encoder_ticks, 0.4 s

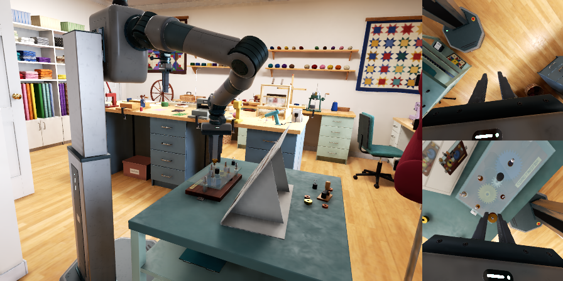R joints 55 73 -104 132 -133 64 -166, 315 -373 77, 0 0 -100, -83 55 0, 25. L joints 117 55 -124 134 -87 72 -118, 440 279 339, 0 0 -100, 21 98 0, 31. Torso joints 925. Base. Camera -433 -1224 442, 63 74 -24, 77 -64 4
2670,2878,862,3546,530,2778,159,25,3375,2679,638,3574,1056,2865,703,31,925,0,0,2048

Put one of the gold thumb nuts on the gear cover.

2613,2876,920,3536,529,2784,519,0,3375,2679,638,3573,1056,2865,703,31,925,0,0,2048
